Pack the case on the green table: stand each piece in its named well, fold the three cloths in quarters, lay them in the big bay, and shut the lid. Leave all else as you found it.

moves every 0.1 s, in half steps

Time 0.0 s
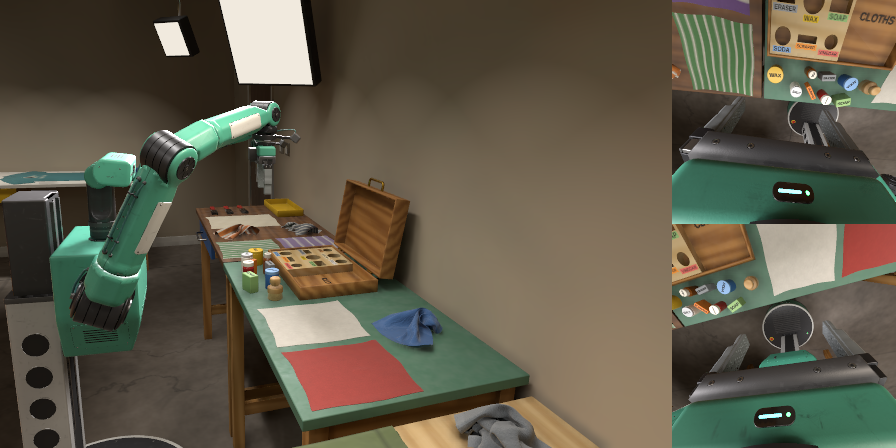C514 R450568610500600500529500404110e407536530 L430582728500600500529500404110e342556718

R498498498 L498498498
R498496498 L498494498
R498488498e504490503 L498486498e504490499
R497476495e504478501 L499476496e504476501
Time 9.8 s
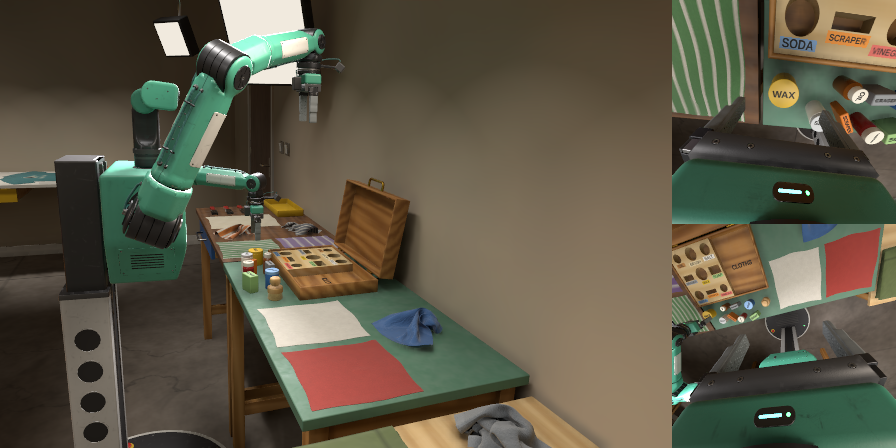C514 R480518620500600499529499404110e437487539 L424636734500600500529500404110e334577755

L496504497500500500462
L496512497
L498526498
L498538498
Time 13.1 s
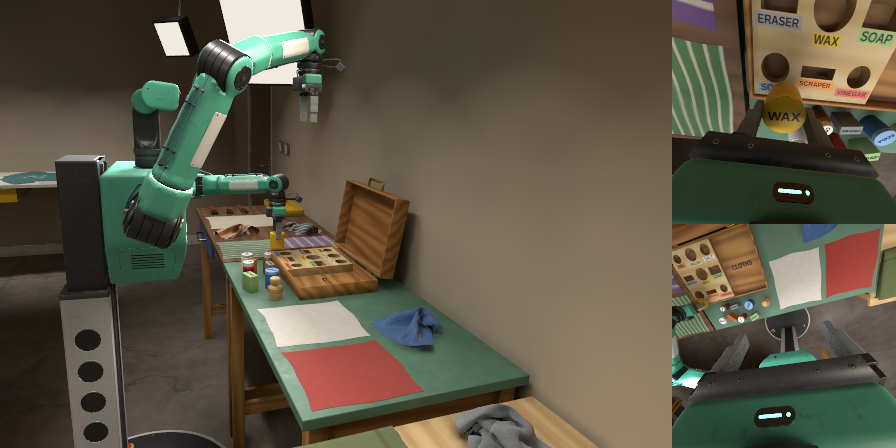C514 R481518620500600499529499404110e437487539 L448636733500600500529500404058e356591757

L594496491e600534488
L596498491500500500500e602532482
L595498493e599526477
L595500493e597520473
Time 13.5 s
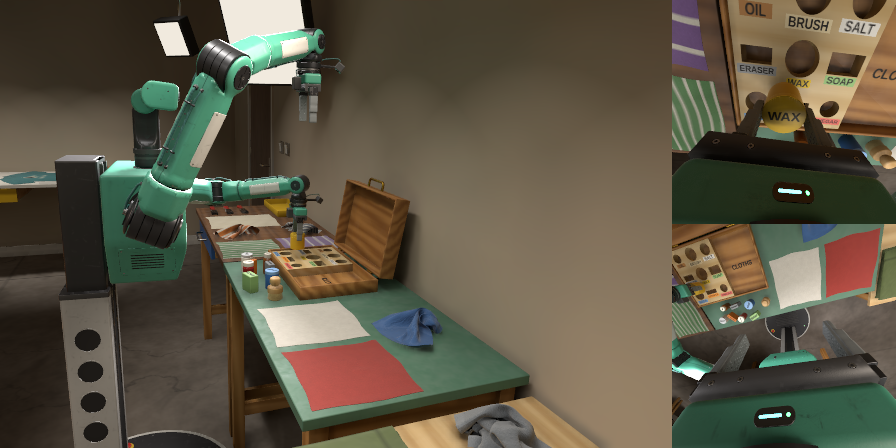C514 R480518620500600499529499404110e437487539 L469636732499600499529499404058e377597754

L588508491e588516471
L575516493502500498500
L544522495
L515524497
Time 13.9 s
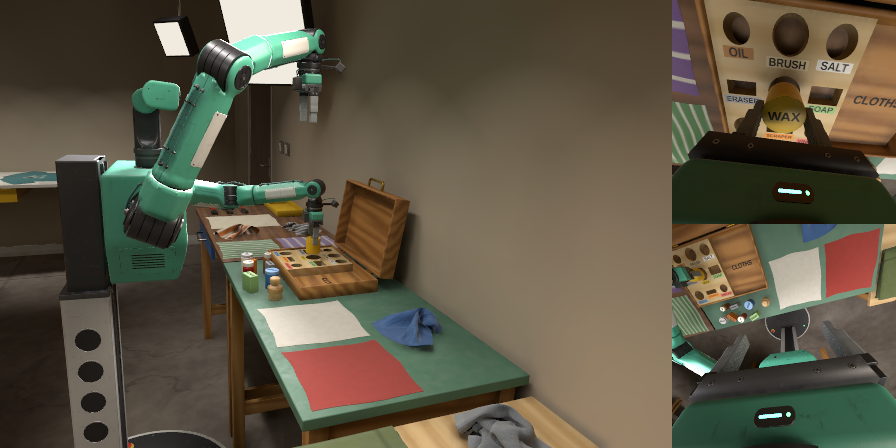C514 R481518619500600500529499404110e437486539 L482640731499600500529500404058e392600749

L498516500
L496504499
hold
hold
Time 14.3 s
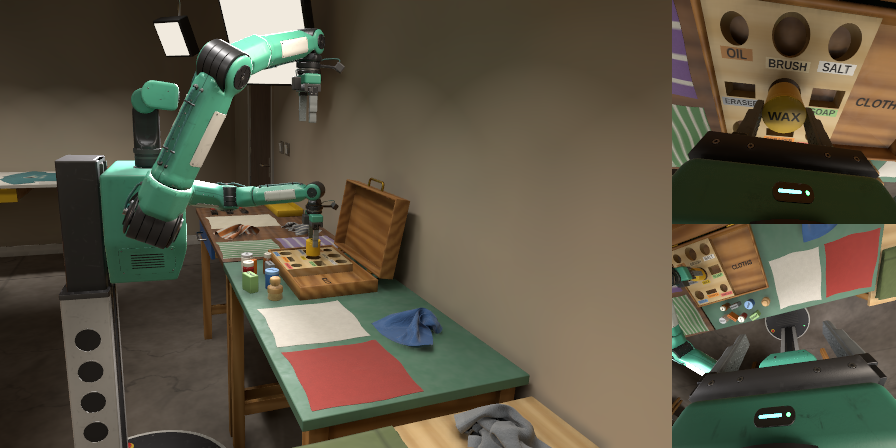C514 R480518620500600499529499404110e437486539 L482642731500600500529500404058e392601748

L498498498
hold
L498500498
L500502498
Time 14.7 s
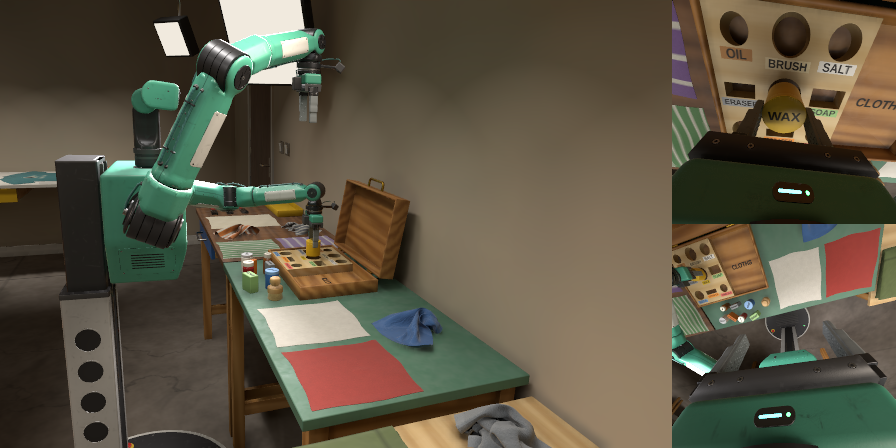C514 R480518620500600499529499404110e437486539 L482642731500600500529500404058e392601748

L501506496
L501508496
L498508498
L498508498500500498500
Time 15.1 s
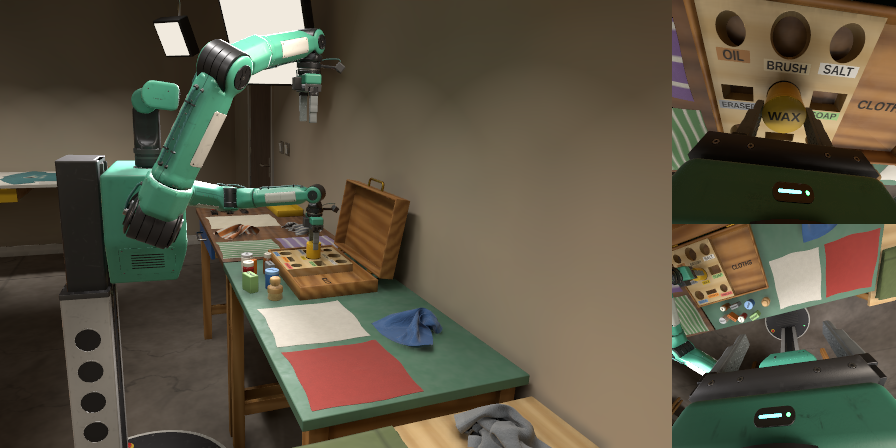C514 R480518620500600499529499404110e437486539 L483645731500600500529500404058e392602748

L498508498
L498508498
L498508498
L498508498
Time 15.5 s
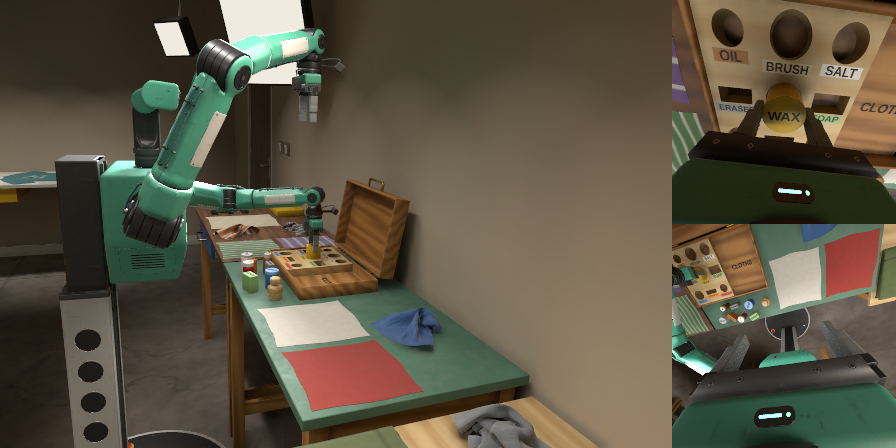C514 R480518620500600499529499404110e437486539 L483647731500600500529500404058e391603748

L498508498
L498508498
L498508498
L498508498
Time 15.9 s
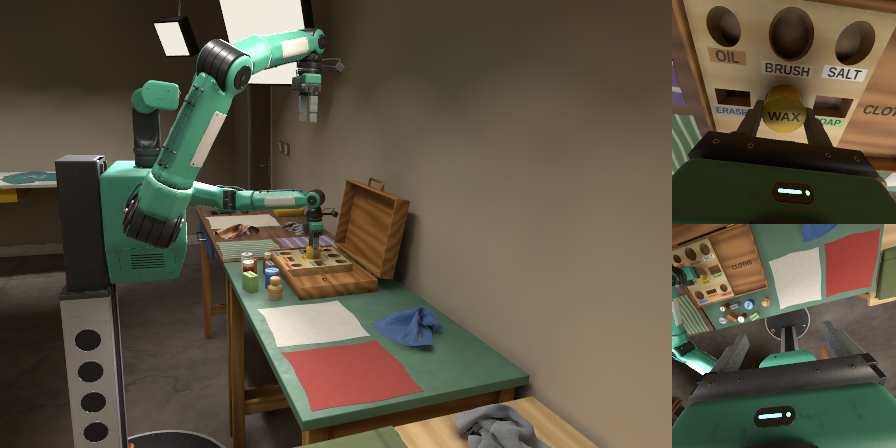C514 R480518620500600499529499404110e437486539 L483650731500600500529500404058e391604748

L498508498
L498506498
L498506498
L498508498
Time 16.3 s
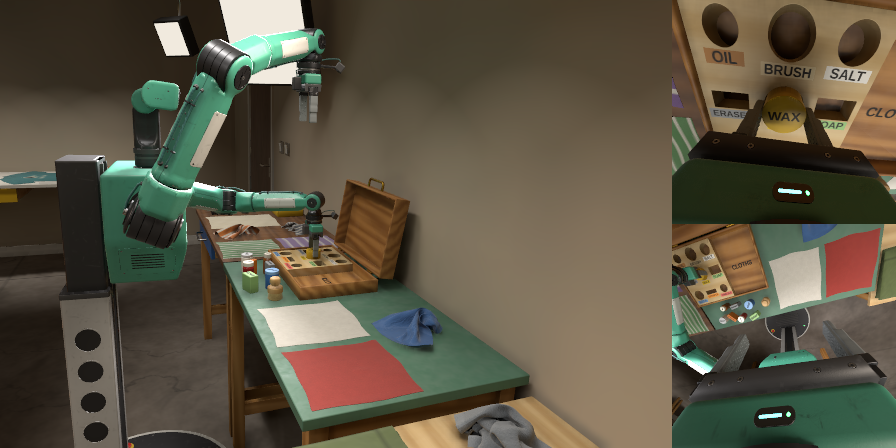C514 R480518620500600499529499404110e437486539 L483652731500600500529500404058e391605748

L498510498
hold
L498496498
hold
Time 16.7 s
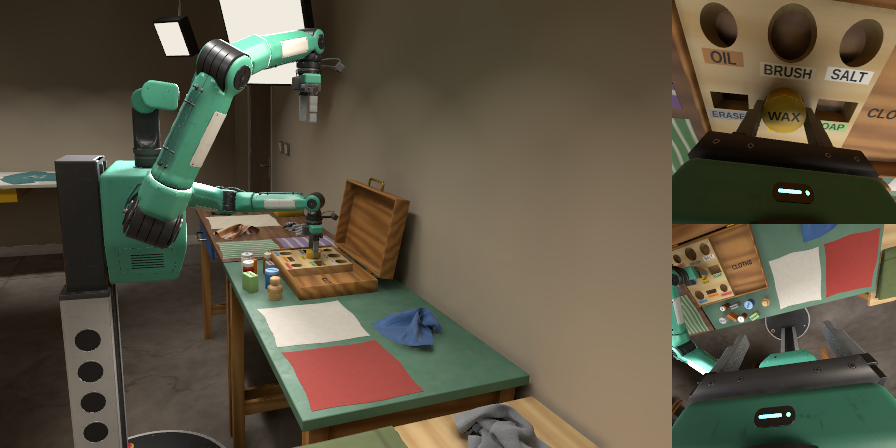C514 R480518619500600500529499404110e437486539 L483653731500600500529500404058e391605747

hold
hold
hold
hold
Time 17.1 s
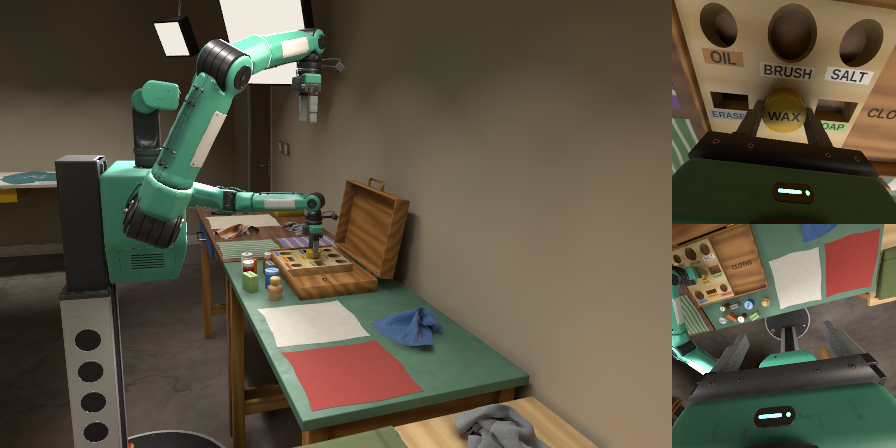C514 R480518620500600499529499404110e437486539 L483653731500600500529500404058e391605748

L498498498500500500510
L498498498500500500509
hold
hold
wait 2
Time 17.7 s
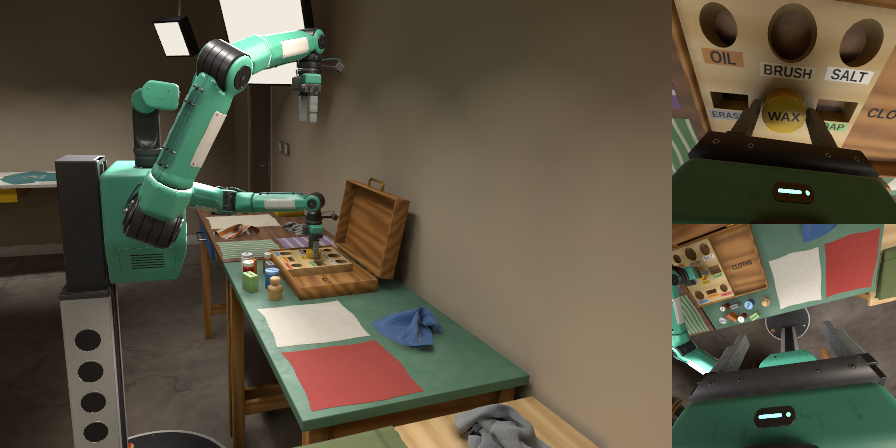C514 R480518619500600500529499404110e437486539 L483653731500600500529500404067e391605747

L498484498
L498468498
L498444498
L491430494500502500495
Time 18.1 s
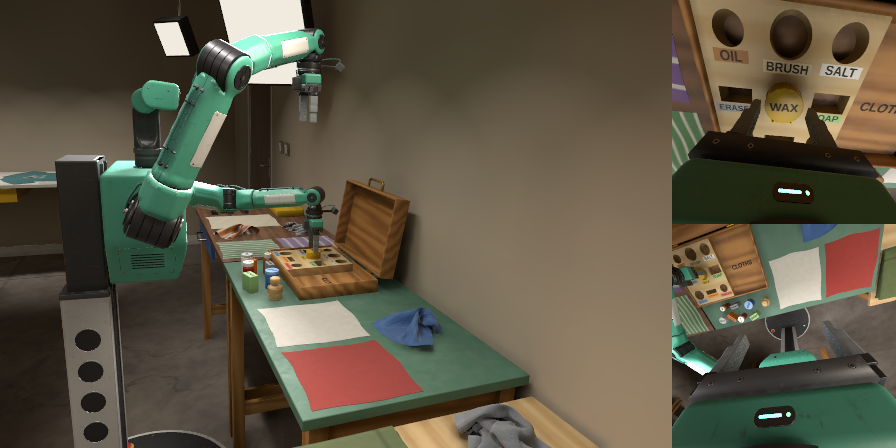C514 R480518620500600499529499404110e437486539 L483647731500600500529500404067e391603748

L464438487500506500500
L435462477500512500494
L420482473500516500500
L414492470500518500500
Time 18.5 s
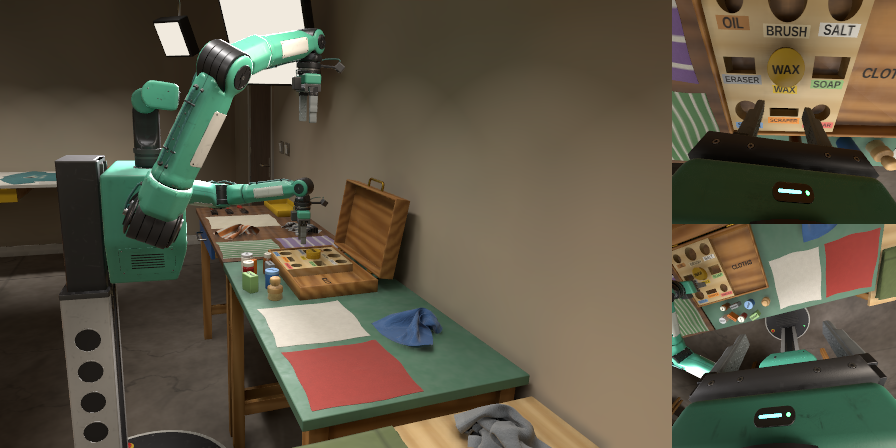C514 R480518620500600500529499404110e437486539 L469638727501600500520500402056e383600752

L412498470500518502500
L412498470500516502500
L412498470500516500500e432478515
L412498470500518500500e430470514
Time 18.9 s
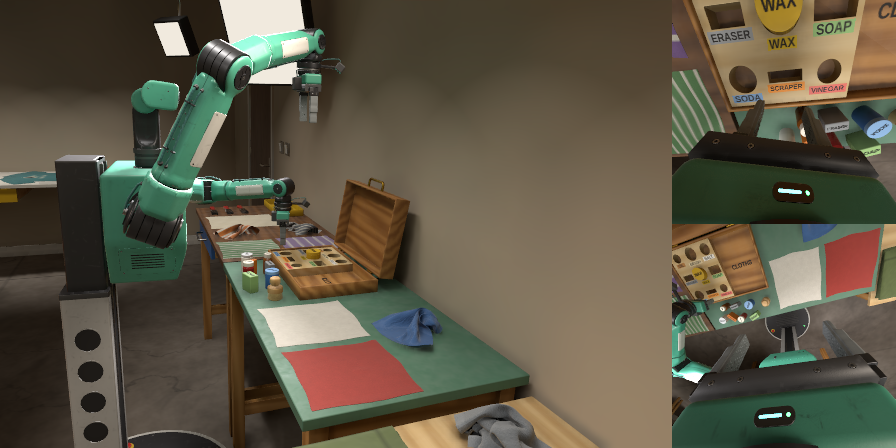C514 R480518620500600499529500404110e437486539 L451638721501600501507501400056e367596756

L412498470500518502500
L411498467498518502500
L412498470498516502500
L414498470500516500500
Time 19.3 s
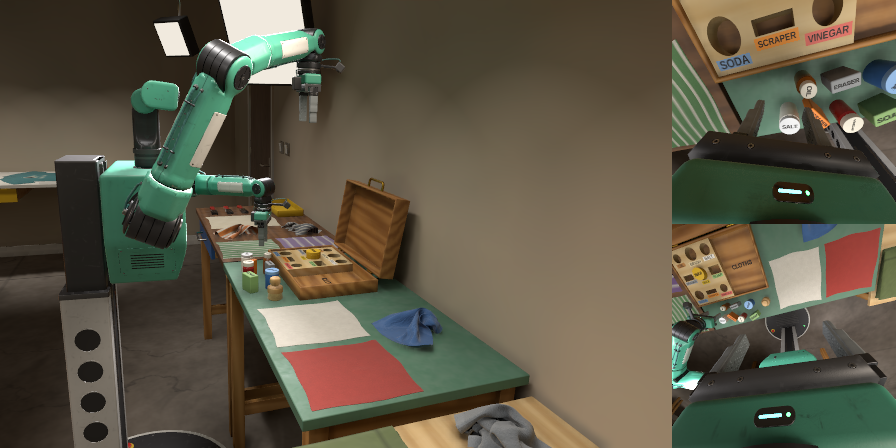C514 R480518620500600500529499404110e437487539 L432638714500600500495500400056e351589757

L418502471500516500500
L426506475500516502500
L454516485
L483522492
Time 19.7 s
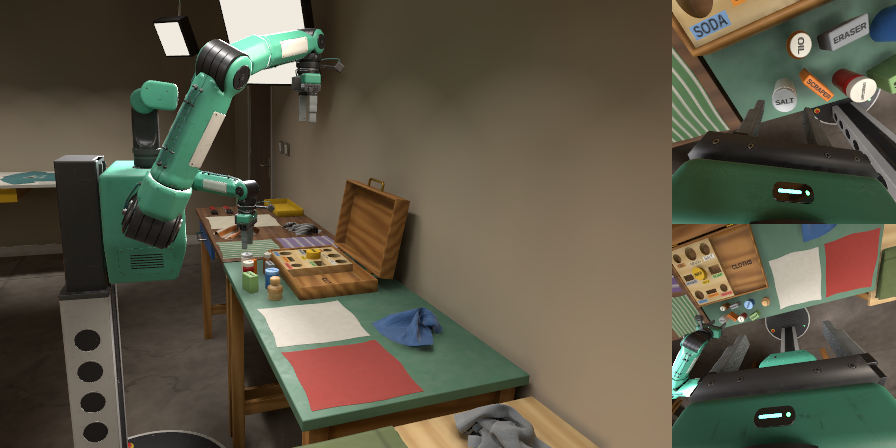C514 R480518619500600500529500404110e437487539 L419640710500600500486500401056e339582756

L496516497
hold
L498498498
hold
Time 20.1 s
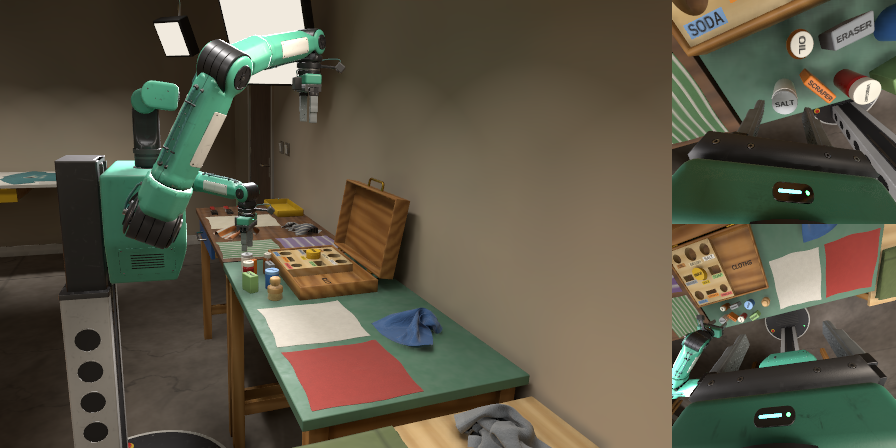C514 R480518620500600499529499404110e437487539 L419642710500600500486500401056e339582756

L498498498
L498504498
L498512498
L498524498
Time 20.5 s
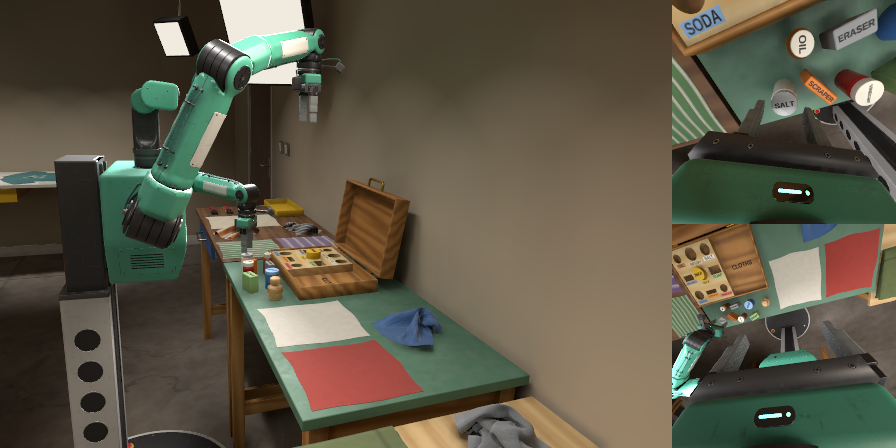C514 R480518620500600500529499404110e437487539 L419644710499600500486500401056e339583756

L499534496
L497540495
L496538497500500498500
L498528498
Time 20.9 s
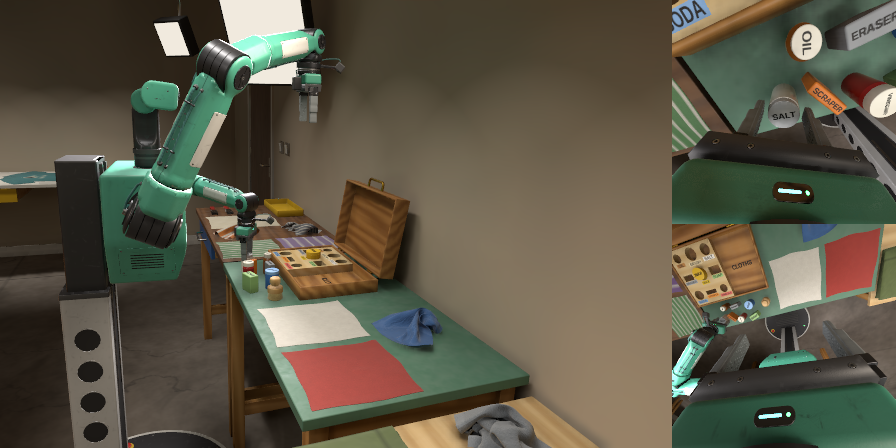C514 R480518620500600499529499404110e437487539 L419653710500600500486500401056e340585756

L498516498
L498506498
hold
L498498498
hold
L498498498500502500495
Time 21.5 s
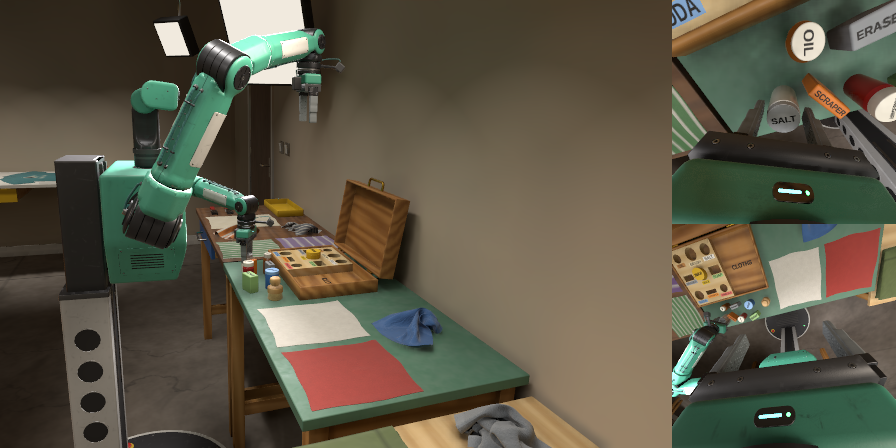C514 R480518619500600499529499404110e437487539 L419654710500600500486500401056e340585756

hold
L500500500
L500500500500500500495
L498498498
